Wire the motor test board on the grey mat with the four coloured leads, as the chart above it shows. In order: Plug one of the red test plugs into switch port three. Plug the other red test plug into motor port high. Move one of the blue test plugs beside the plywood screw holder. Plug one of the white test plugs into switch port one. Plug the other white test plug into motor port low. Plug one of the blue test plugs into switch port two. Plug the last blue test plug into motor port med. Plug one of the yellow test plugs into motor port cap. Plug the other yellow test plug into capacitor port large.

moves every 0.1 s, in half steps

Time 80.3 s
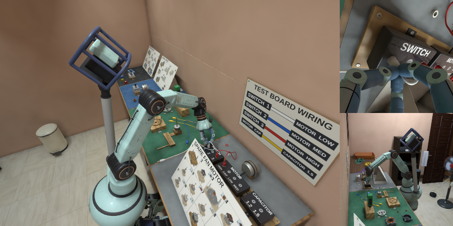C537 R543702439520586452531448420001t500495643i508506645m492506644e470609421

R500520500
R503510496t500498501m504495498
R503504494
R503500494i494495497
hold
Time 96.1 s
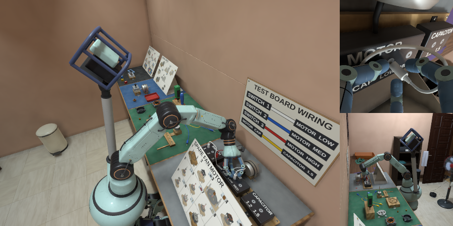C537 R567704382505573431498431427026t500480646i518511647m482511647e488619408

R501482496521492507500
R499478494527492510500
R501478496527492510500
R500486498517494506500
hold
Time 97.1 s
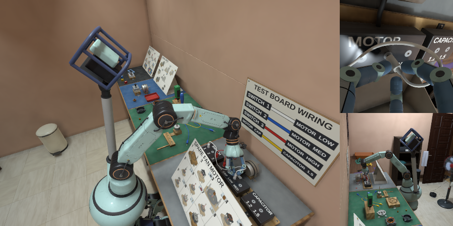C537 R567699381504585447507447416017t500484647i514508647m485508647e484614403

Rt500505500m505498500
Rt500502500i497498499m503499499
Rt500506497i492496496m508496496
Rt500502499i497499499m502498499
Rt500505498i493496497m507496497
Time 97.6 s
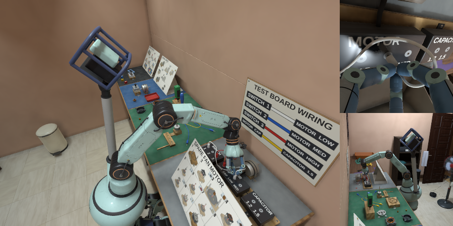C537 R567699381504585447507447416004t500491645i509504645m490505645e484614403

R500508502t500508496i488494493m512493493
R500518502t500510495i486492491m515492491
R500524502i486493491
R500530502502500500500t500504498i490494494m511495494
R500528500t500499501i495497498m505498498
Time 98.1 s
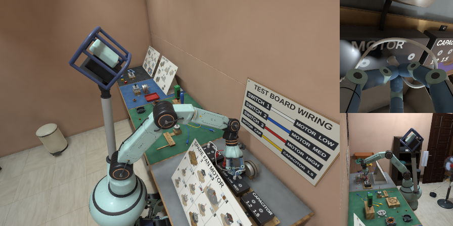C537 R567702382505585447507447416000t500495643i508506645m492505645e485615403

R500524500
R501516496
R501506494i493495496
R501500494
R501498496
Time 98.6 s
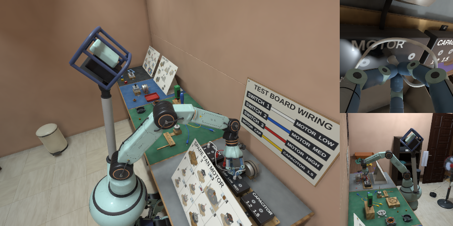C537 R567702382504585447507447415002t500493645i510504646m492505645e485615403

Rm505497498
R500500498t500502499i492497496m505497498
Ri493498497
hold
Ri493498497
Rt500499500i495499498m502499499
Rt500494501i501503499m497502500
Rt500490501i506505500m492505501
Rt500490502i507506501m492506502
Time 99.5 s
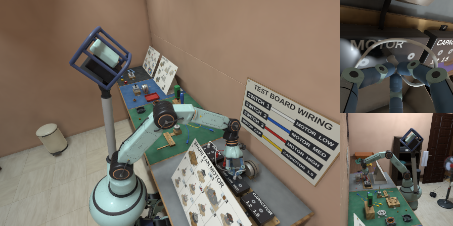C537 R567701382504585448507447415009t500487646i511505645m489505645e484615403

Rt500494501i507506501
Ri504503501
Ri501501500
Rt500497500i503502500m497502500
R502494500t500496500i504502500m496502500
R502488502i505502500
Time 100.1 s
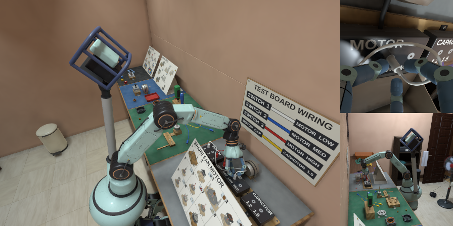C537 R567701382504585448507447415026t500479647i518511646m482511647e484615403

R499478506
R499470510
R498460514i502501501
R498450516500498502500i501501501
R498440514496484512500
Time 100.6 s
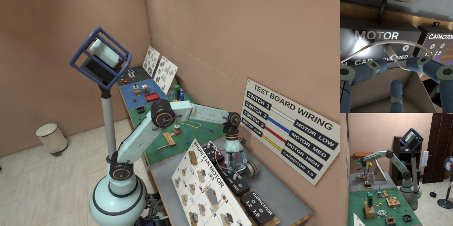C537 R566692384504585448508447415031t500477647i522512647m480512647e482612403

R496434512491466523500i499500500
R489440519490458531500
R482450532491456535500i498499500
R478464544495456536500
R475474553497456536500
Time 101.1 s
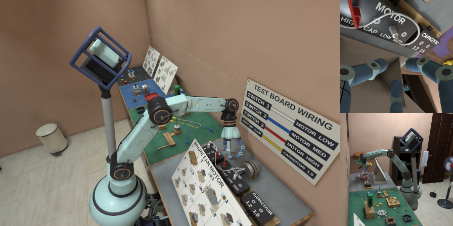C537 R563677392502582443552451430030t500477647i520511647m480512647e479610406

R468482560499458536500
R465488566501458536500
R463494570501458538500
R462498572503458539500
R460500573503458537500
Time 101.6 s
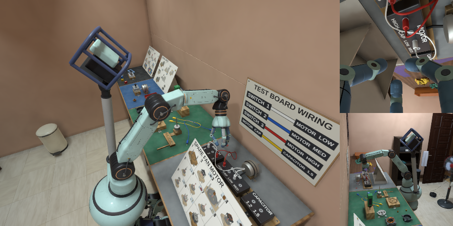C537 R553674410496582443588476460030t500477647i520511647m480512647e476610412

R458502575505458537500
R460502575505458539500
R460504573505460539500
R460508573507458537500
R460512571507458537500
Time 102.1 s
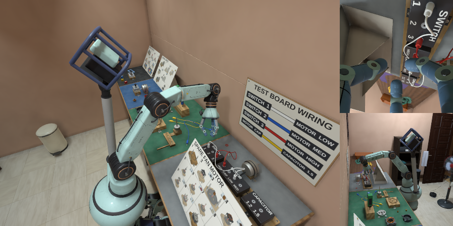C537 R542675431490582444599511499030t500477647i520511647m480512647e475612420

R460516571507458537500
R462522572507460537500
R463528570507460537500
R463534566507458537500
R465538564507458537500
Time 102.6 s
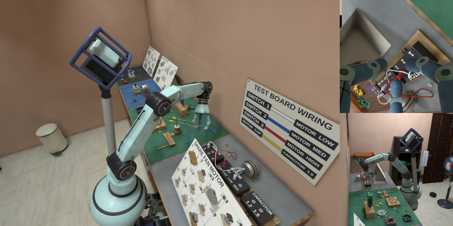C537 R531681450484581444582543538030t500477647i520511647m480512647e476617430

R466544562507458539500
R466550560507460537500
R468554558507460537500
R468558556507458537500
R469558554507460537500
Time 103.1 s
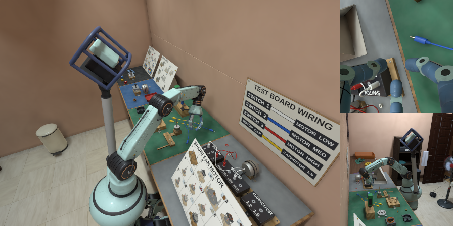C537 R522695466478577440540563566030t500477647i520511647m480512647e478628442

R474550545506466531500
R480538532505474523500
R490520517504486513500
hold
R500500500
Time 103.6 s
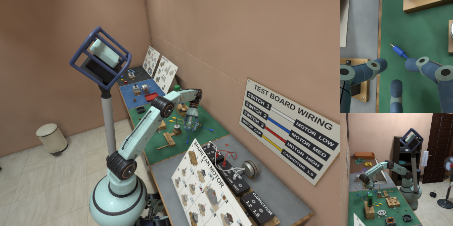C537 R517703474476575439515565574030t500477647i520511647m480512647e478634448

hold
hold
R492514481500498500500
R481530457500496500500
R480536451500494500500
R485536462500494500500
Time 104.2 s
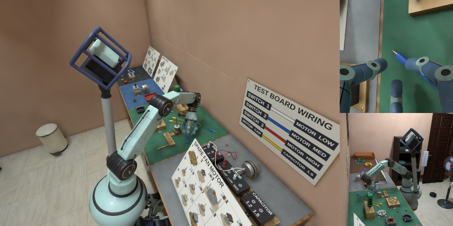C537 R514708466478575438512565575030t500477647i520511647m480512647e477628444

R489536474500496500500
R492536485500498498500
R495534489500498498500
R499530494
R501522496
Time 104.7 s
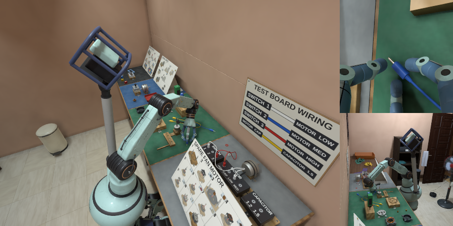C537 R512718462480575437511565575030t500477647i520511647m480512647e477628443

R500514498
hold
Ri500501500
Ri500502500m499505502
Rm498506502
Rt500504500i496500500m501504502
R498508498t500503499i496499499m502502500
Rt500507497i490496496m508498497
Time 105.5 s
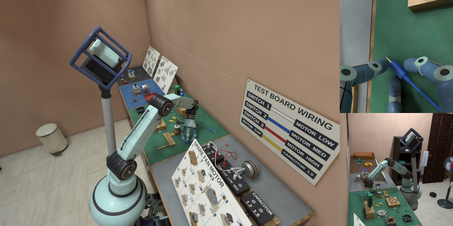C537 R513719462481576438511565575024t500480646i518509646m482507645e477628443

R496508497t500510496i486493494m513496495
R498508498t500511496i486493493m514495494
Rt500507497
Rt500505498i489496494m511497495
hold
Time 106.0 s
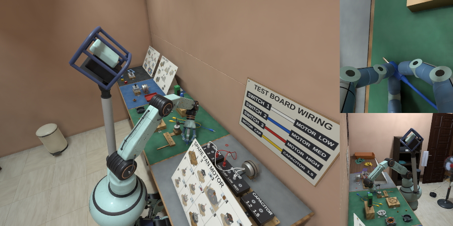C537 R513720462480575437511565575008t500488643i512505644m488503643e477629443

Rt500504498i488496494
hold
R500498500m511498495
R500494500
R500490500
R498486500t500501500m512498495
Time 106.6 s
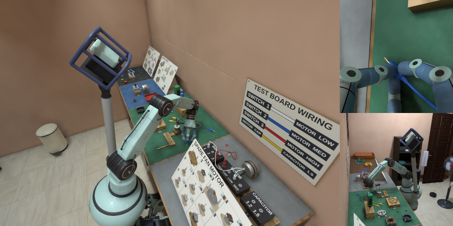C537 R513719462480575437511565575007t500491642i512504644m488503643e477628443

R500482500
R500478500
R500472500
R500464500i487497493m512499494
R500462500
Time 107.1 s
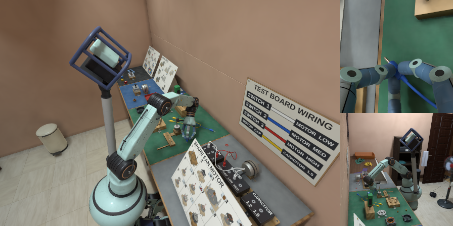C537 R512712462480575437511565575007t500490642i512504644m488503643e475625441

R500462500
R500474500
R500490500m513499494
hold
Ri487498494
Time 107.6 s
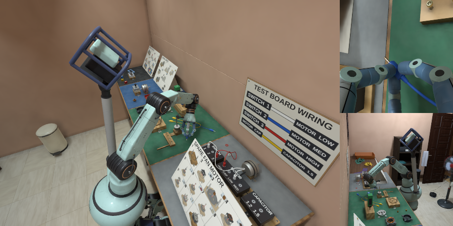C537 R512706462480575437511565575007t500490642i512504644m488503643e474623440

R500498500
R507480505499500496500
R519456511500502488500i486498493m513499494
R526430520501502480500
R527410526499502474500
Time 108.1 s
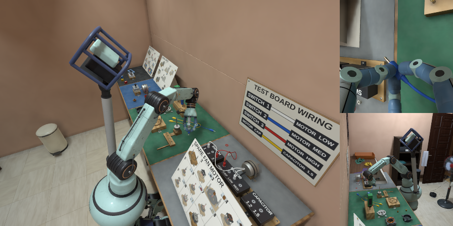C537 R517695465488577438519563575007t500491642i512505644m488503643e473621440

R529404528500502472500
R531404528500502472500m514500493
R532402531502500470500
R533402529506498471500t500500501
R535402525508496471500
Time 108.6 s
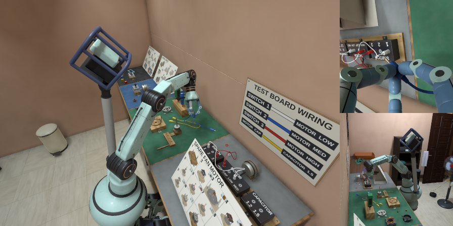C537 R526668473509580441535553577007t500491643i512505644m489504643e469619441

R539404523510496469500i485498492
R542404520514496470500m514499493
R541404513518494472500
R539402507522494473500t500499500
R540400501525496475500
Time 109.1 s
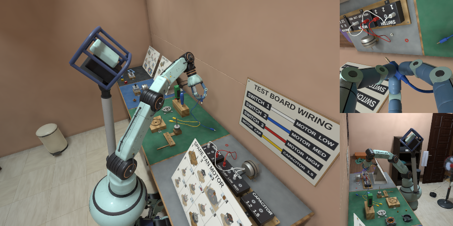C537 R538641477532584455543529585007t500491643i512506644m488504643e467618441

R539406493529498478500
R536410487533498482500
R529414478534496484500
R526416473534496486500
R519416466536496489500m515499493
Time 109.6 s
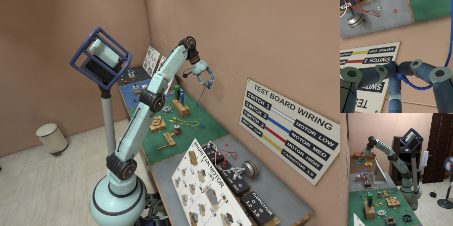C537 R546617473545587483543495590007t500490643i512506644m488504643e468614435

R515416464536496491500t500499500
R504414452536496491500
R495416445535496493500
R476420436535496495500
R462430434533498498500
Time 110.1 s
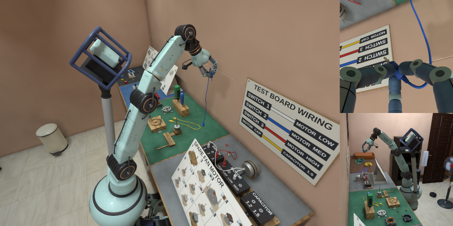C537 R545595459551585514539463584008t500489643i512506644m488504643e461602417

R455448444524500499500
R459466460516502500500i484497492
R475484478510502501500
hold
Rt500499501
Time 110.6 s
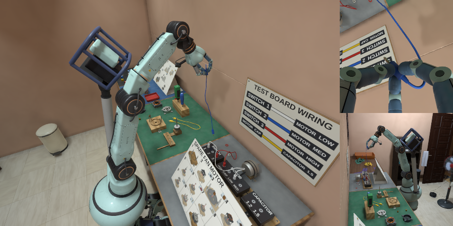C537 R538589452551583523540454579008t500489643i512506644m488504643e450594404

hold
hold
R478494485506502501500
R454488468512504502500
R427486454514508504500t500505497i489495494m510497495
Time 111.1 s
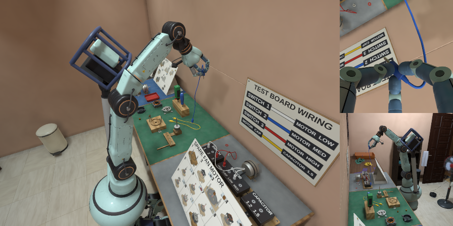C537 R531587447551582526542450575008t500489643i512506644m488504643e443592400

R412494448514512504500
R408504447510516503500t500503498m511497495
R409512444508518503500t500501500i488496494
R415522440504520503500m512498494
R422532437499520504500i487497493
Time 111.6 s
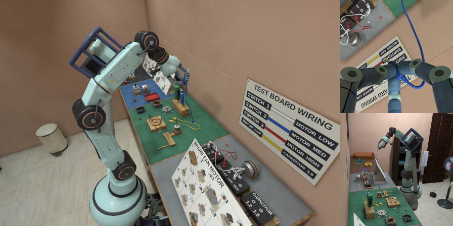C537 R507591432554581524554445563006t500491642i512504644m488503643e415590381

R431546438499520504500
R441556440501522506500
R453566447501522508500
R465574459503522510500m512499494
R481576473503522508500i487498493
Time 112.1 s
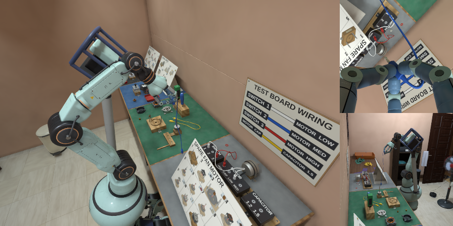C537 R494608418554583515569447549006t500491642i512504644m488503643e396595368

R496576483505520507500i486498493
R515580494504520503500t500500499
R529584506504522499500m513499494
R542588516503520494500t500499500
R549588523501520490500t500500501
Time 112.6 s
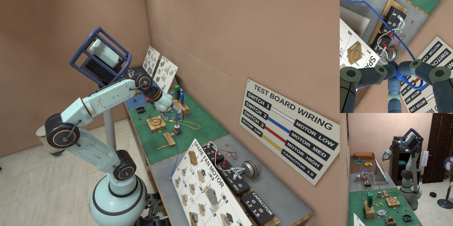C537 R501632418557582507576445533007t500491642i512505644m488503643e393597367

R553586529502520488500i486498493m513500494
R554586531502518488500
R554588531500518488500
R555588529500520488500m514500494
R555588523502520488500m514500493
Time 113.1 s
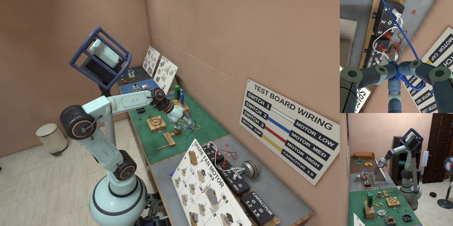C537 R515655426565576496575437519006t500491642i512505644m488504643e408592371

R556588518502518486500t500499500
R559586508504516488500
R563586500507516491500i485498492
R566586493509516491500
R566584491511514493500
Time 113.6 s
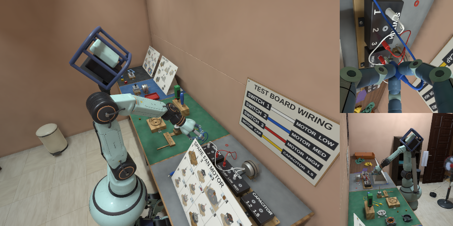C537 R532680426570571489571430503007t500490642i512505644m488504643e426589388

R568580493515512496500t500499501
R567576499517510496500
R556564503514506498500
R539546507510502499500
R522522505
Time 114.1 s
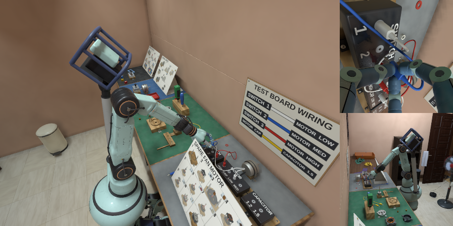C537 R546697426570571493571430490008t500489643i512505644m488504643e445592400

Rm515500493
R502498500500500498500
hold
hold
R496512503499500496500
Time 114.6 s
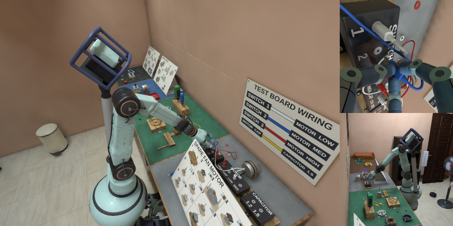C537 R546697426571571493570429490008t500489643i512505644m488504643e446593400

R491522505497500494500
R497520504497500496500
R502516498i485497492
R504512497t500506498i487494494m512496495
R504510497
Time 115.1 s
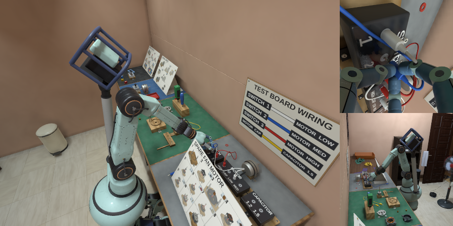C537 R546702427572569492568427492006t500491643i512505644m488503644e449594402

R502506498t500505498i487494493
Rt500505498i486493492m514495493
hold
hold
R500506500
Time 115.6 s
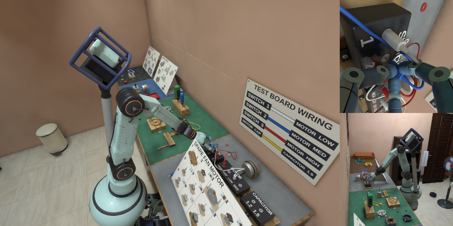C537 R546702427572569492568427491006t500492643i512505645m488504644e450594403

R500510502i485493492
R500514502
R500514500
R502512500
hold
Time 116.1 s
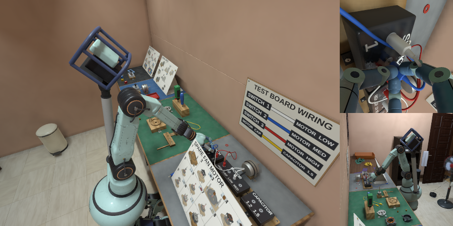C537 R545704427572569492568427491005t500494642i511506645m488503644e451595403

hold
Rt500502499i487493493m512496494
Rt500495502i495497497m505500498
Rt500488504i503502501m497505502
Rt500486504i506504501m494507502
Ri506504502m494507503
Rt500496501i505502501m495505501
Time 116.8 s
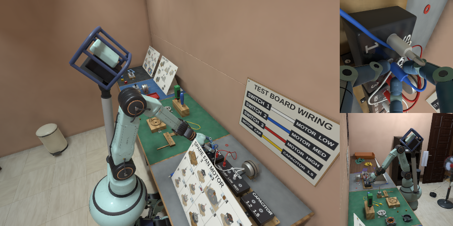C537 R546705427572569492568427491022t500481646i516511646m484509646e452595403

R498494498499502506500i504500501m498501500
R499480496500502518500t500498501
R502470500501498524500
R501478504502498516500i500499500
Ri498500499m501500500
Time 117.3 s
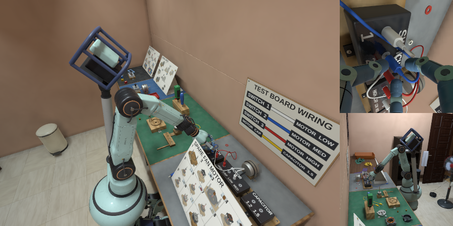C537 R545700427563577492577437491027t500479647i520511647m482510646e448594401

R500500502502500502500
R500500500t500505500i495498500m504498500
Ri491495500
Rt500505500i496497500m504498500
Rt500505500i495497500m504497500
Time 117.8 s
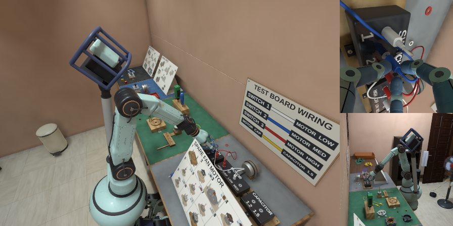C537 R545700427562578493577437491016t500484647i513507647m485509646e448594401

Rt500505500m504497500
Rt500501500i499499500m501499500
Rt500504498i494496497m505497497
Rt500501500i499500500m502499500
hold
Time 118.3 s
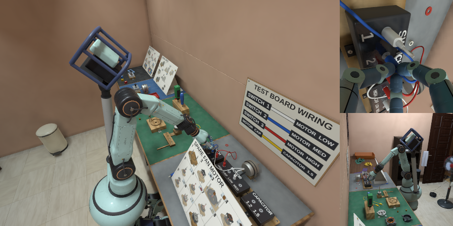C537 R545700427562578493577437491005t500490646i509505646m490505645e448594401

R498508500
R498518502i500501500
R498522502t500503499i495497498m504498498
R498524500t500505497i492494495m507495496
R500520498t500505497i490493494m509495495
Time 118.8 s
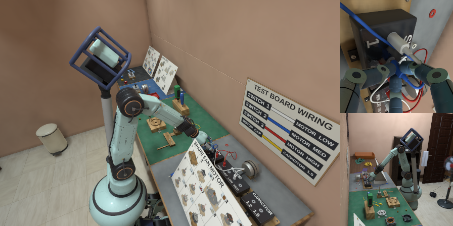C537 R545703427562578493577437491007t500492645i512507647m488505647e450594402

R500512498t500504498i488493494m511496495
R500502500t500503499i488493494m512496495
R502492500t500503499i487493494m513496494
R502488498t500503498i486493492m514496493
R502488498t500504498i485493492m515496493
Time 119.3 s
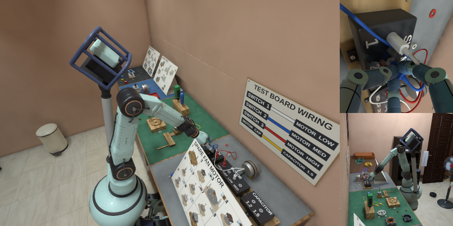C537 R545703427562578493577437490003t500495644i511504647m488502646e450594402

Rt500505497i484494491m515496492
Rt500506497i484494491m516496492
Ri483494490m517496491
Rt500507497i482494490
Rt500507496i483494490m516495490
Rt500502498i488497493m512497493
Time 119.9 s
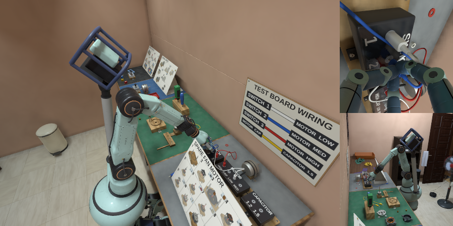C537 R545702427562578493577437491001t500496644i510501646m489501646e449594402

Rt500493501i498503498m502503498
Rt500486503i506507501m494507501
Rt500487503i508509501m493508501
Ri508509501m493509502
Ri504505501
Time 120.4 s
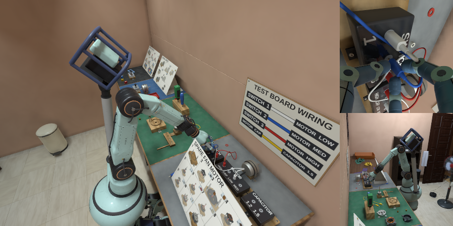C537 R545702427562578493577437491021t500481646i517509646m483508646e449594402

Ri501502500m499502500
Ri499500500
R500496500499502506500i499499500
R500492500500504514500
R502490500502504518500
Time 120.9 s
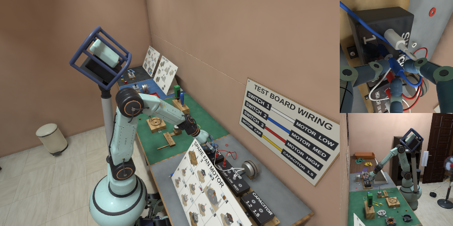C537 R545701427558581492580441489024t500481647i517510647m482510646e449594402

R504488501504504519500
R502490502502502512500
hold
R500500500
hold
Rt500505500i496497500m504498500
